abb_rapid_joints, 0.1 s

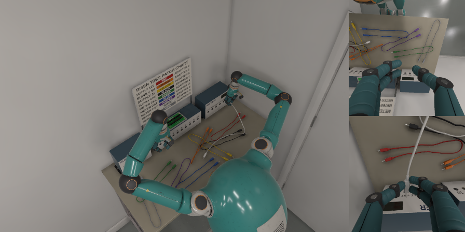R joints 106 99 -72 93 103 -91 -70, 498 -452 1011, 11 1 -99, 0 100 1, 5, tips 0 -11 145, 12 12 146, -12 10 146. L joints 145 75 -69 104 129 -114 -18, 369 187 1213, 5 1 -100, 0 100 1, 22, tips 0 20 145, 12 -19 147, -12 -19 147. Torso joints 412. Base. Camera -338 569 2305, 56 -38 -74, -62 -78 -8
T_ROB_R: MoveAbsJ [105.9,99.1,-72.1,93.0,103.3,-90.9,-70.0], vmax, fine, tool0;
T_ROB_R: g_MoveTo 5.5;
T_ROB_R: Set_thumb [0.0,-11.3,144.9];
T_ROB_R: Set_index [11.5,12.2,145.7];
T_ROB_R: Set_middle [-11.5,10.4,146.0];
T_ROB_L: MoveAbsJ [144.7,75.1,-68.6,104.2,129.3,-114.2,-18.1], vmax, fine, tool0;
T_ROB_L: g_MoveTo 21.5;
T_ROB_L: Set_thumb [0.0,19.6,145.2];
T_ROB_L: Set_index [11.5,-19.0,146.7];
T_ROB_L: Set_middle [-11.5,-19.0,146.7];
Set_torso [412.0];
Set_base [0.0,0.0,0.0];

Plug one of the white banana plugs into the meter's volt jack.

T_ROB_R: MoveAbsJ [105.5,93.5,-79.5,85.0,103.0,-86.7,-74.3], vmax, fine, tool0;
T_ROB_R: g_MoveTo 0.0;
T_ROB_R: Set_thumb [0.0,13.5,131.0];
T_ROB_R: Set_index [11.5,-7.6,136.7];
T_ROB_R: Set_middle [-11.5,-10.5,135.1];
T_ROB_L: g_MoveTo 21.6;
T_ROB_L: Set_index [11.5,-19.2,146.2];
T_ROB_L: Set_middle [-11.5,-19.2,146.2];
